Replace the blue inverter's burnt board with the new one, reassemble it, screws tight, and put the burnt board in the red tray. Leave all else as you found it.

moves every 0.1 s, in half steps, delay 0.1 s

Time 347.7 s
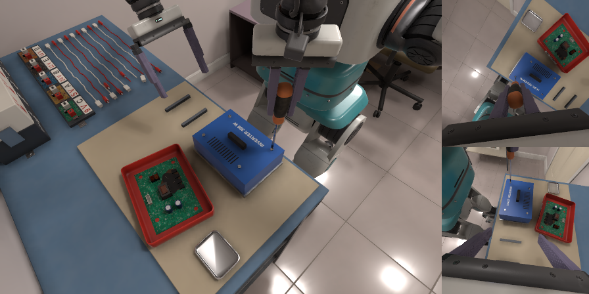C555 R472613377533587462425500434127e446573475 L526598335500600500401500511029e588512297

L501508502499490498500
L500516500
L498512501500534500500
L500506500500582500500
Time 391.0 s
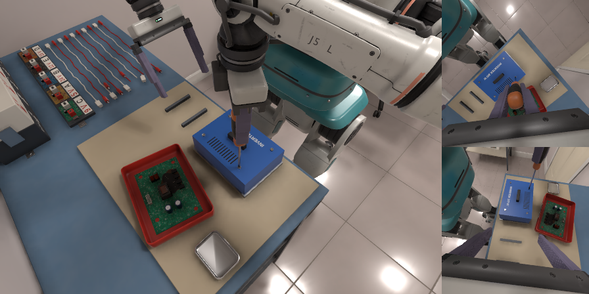C555 R472613377533587462425500434127e446573475 L505601323500600500510500401029e566547282

hold
L500504500500496500500
L500500500500488500500
L500478500500490500500
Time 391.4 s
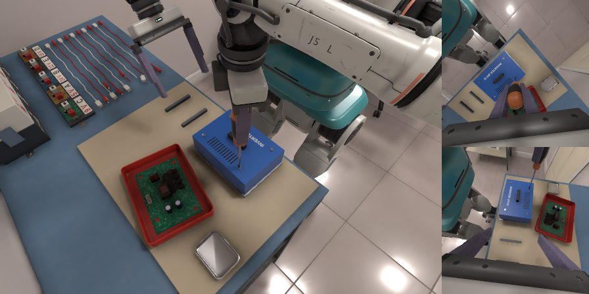C555 R472613377533587462425500434127e446573475 L505601323500600500511500401029e566547282

L495458504500492500500
L470466532500482500500e465470526
L444486561500470500500e436470543
L432496575500464500500e423476553
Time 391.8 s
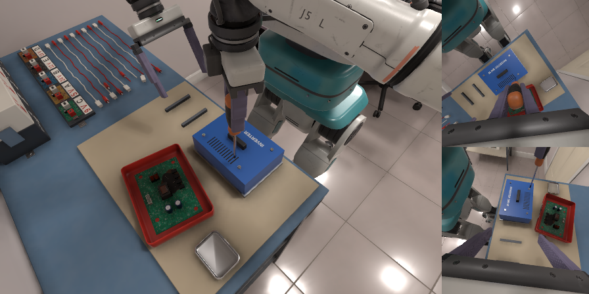C555 R472613377533587462425500434127e446573475 L501594328500600500525500403029e563543284

L431498578500464500500e427482558
L432498575501464502500e430482565
L437498571501458502500e440486563
L462498543501436502500e467486540
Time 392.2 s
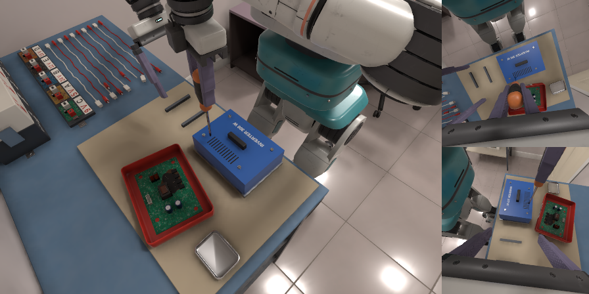C555 R472613377533587462425500434127e446573475 L486594345501600500552500414029e546538298

L488500512501416502500e496482515
L499500498501406502500e509480505
L502500499500404500500
L500498500500404500500
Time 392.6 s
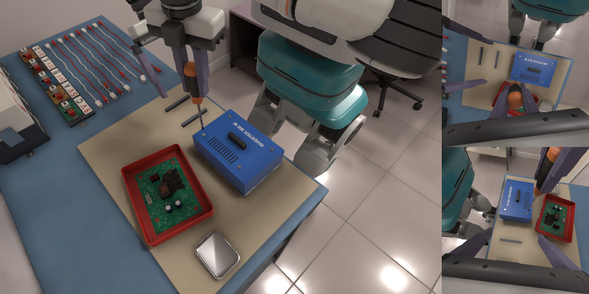C555 R472613377533587462425500434127e446573475 L483594349500600501589500454029e543535304

L500500500500404500500e508476508
L502500499500404500500
L500500500500404500500e509476511
L500500500500402500500
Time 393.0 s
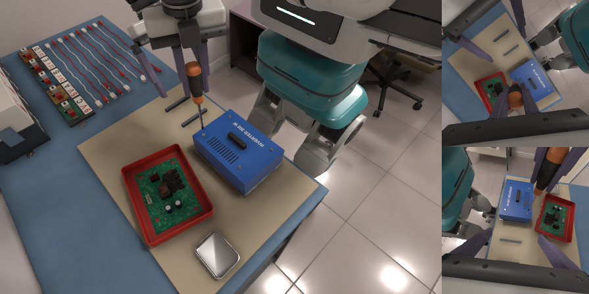C555 R472613377533587462425500434127e446573475 L483594349499600500594500535029e545530305

L500498500500402500500e508474514
L500498500500404500500
L500498500502404499500e509476516
L500500500502404499500
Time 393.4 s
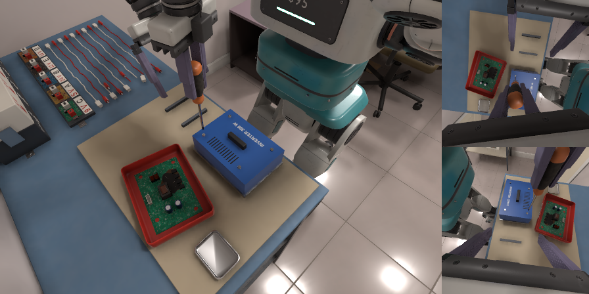C555 R472613377533587462425500434127e446573475 L483594349500600500545500589029e546525308

L500500500500404500500e510474518
L500500500500404500500
L500498500500404500500e510474522
L500500500500402500500
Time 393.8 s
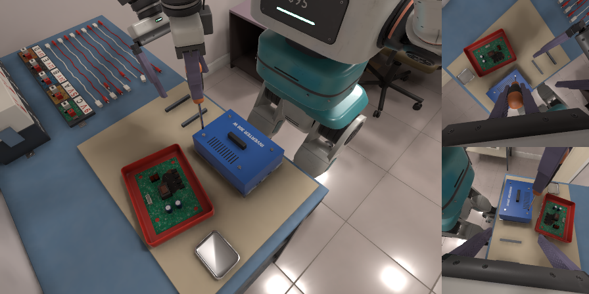C555 R472613377533587462425500434127e446573475 L483594349500600500472500596029e548519312

L500500500500410500500
L500500500500446500500e507484517
L500498500500482500500
hold
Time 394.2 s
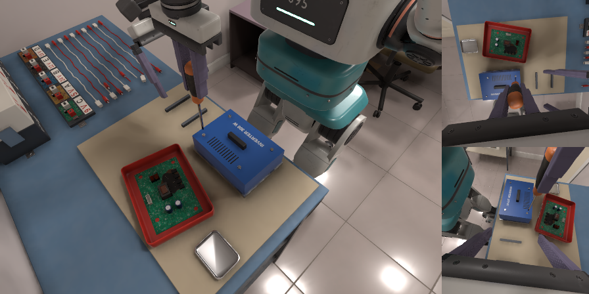C555 R472613377533587462425500434127e446573475 L483594349500600500429500570029e550515317

L500500500500500500500
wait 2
L502500499500470500500
L502500499500440500500e502494506
L500498500500430500500
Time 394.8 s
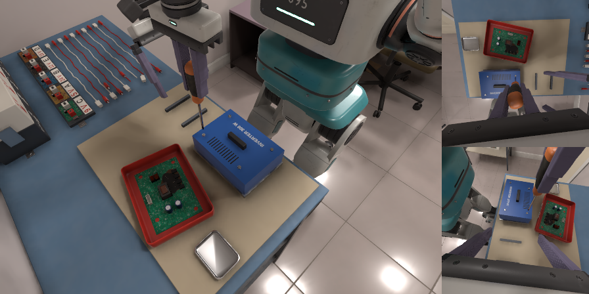C555 R472613377533587462425500434127e446573475 L483594349500600500421500562029e550514318

L500502500500432500500e500500500
L497518499500444500500e493512490
L497534499500460500500
L500532500500480500500
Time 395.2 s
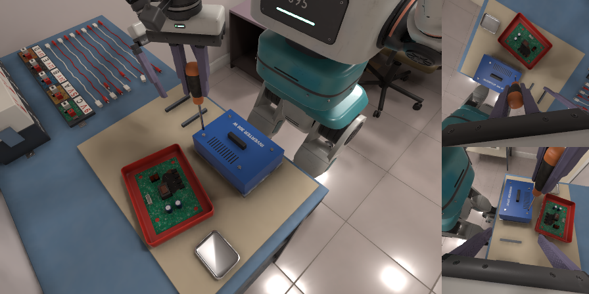C555 R472613377533587462425500434127e446573475 L483596349500600500401500517029e550514318

L500520500498502501500
L500510500498546501500
L499508498500588500500e493526473
L498508496500606500500e494530470
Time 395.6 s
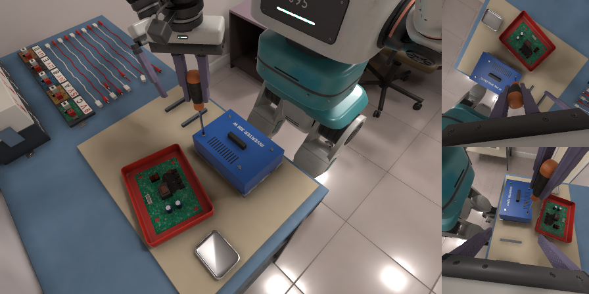C555 R472613377533587462425500434127e446573475 L483600349500600499403500522029e548516316

L499508498500610500500e492530471
L499508498500612500500e491530474
L499508498500612500500e491532475
L499508498500612500500e492532477
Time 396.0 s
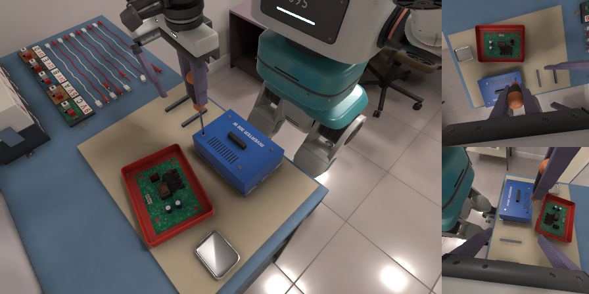C555 R472613377533587462425500434127e446573475 L483600349500600499450500586029e547522310

L499508498500612500500e493532479
L499508498500610500500e491532480
L500508500500610500500e492530482
L500510500500612500500e493530483
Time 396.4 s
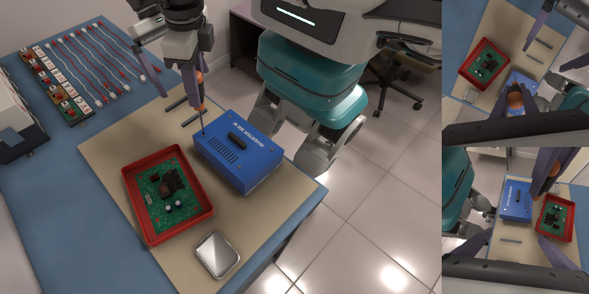C555 R472613377533587462425500434127e446573475 L483600349499600500530500595029e545529306

L500510500500612500500e492530486
L499510498500612500500e493530488
L499510498500612500500e493530488
L499510498500610500500e493524490
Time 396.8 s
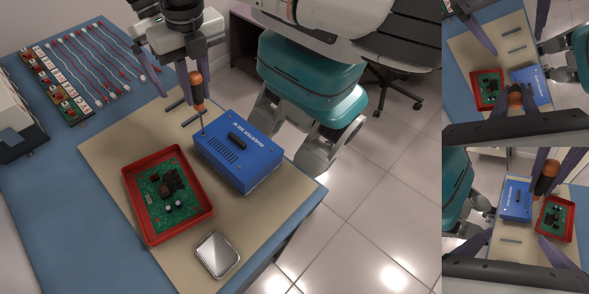C555 R472613377533587462425500434127e446573475 L483600349499600500591500541029e543534304

L500510500500610500500e495516493
L500508500500612500500e496516495
L500508500500612500500e495522493
L499508498500610500500e493524494
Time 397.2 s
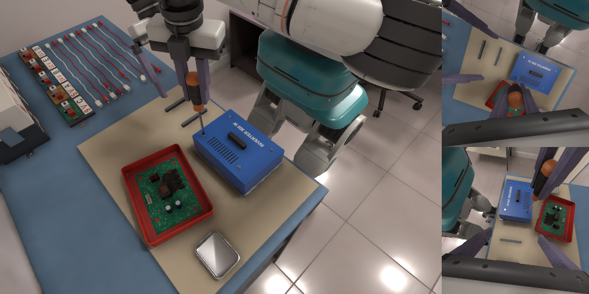C555 R472613377533587462425500434127e446573475 L483600349500600500591500459029e542538303

L499508498500610500500e493524494
L499508498500610500500e493524494
L499506498500602500500e494520496
L500494500500560500500
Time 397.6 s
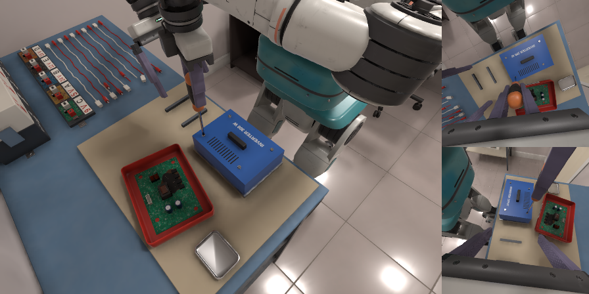C555 R472613377533587462425500434127e446573475 L483600349500600501531500405029e540542302

L500482500500506500500
L500482500500450500500
L502492499500410500500e506480504
L500500500500396500500e508478503
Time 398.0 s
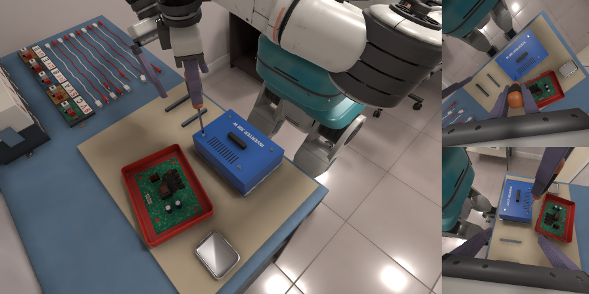C555 R472613377533587462425500434127e446573475 L483598349500600501524501403029e540542302

L500500500500392500500
L500500500500392500500e509478505
L500500500500392500500
L500500500500392500500
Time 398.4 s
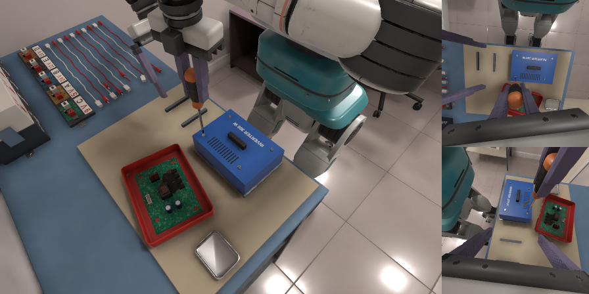C555 R472613377533587462425500434127e446573475 L483598349500600501587501451029e542537303

L500500500500392500500
L499500498500390500500
L500500500502390499500e508478508
L500500500502392499500
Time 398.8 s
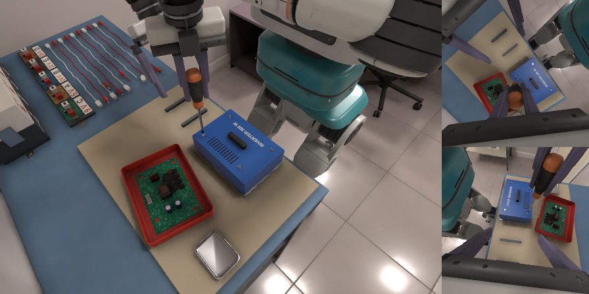C555 R472613377533587462425500434127e446573475 L482598349499600500598501521029e543534304

L500500500500392500500e507474512
L500502500500392500500
L500500500500392500500e507472517
L500500500500392500500
